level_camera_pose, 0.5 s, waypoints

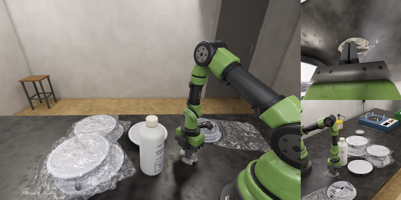R 149 425 410, 2 100 -4, 62 -4 -79, 2. Camera 439, 0 43 90, 100 0 0
R537606353502600496562496421002

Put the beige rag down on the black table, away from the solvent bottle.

R537607353501600496562497421040
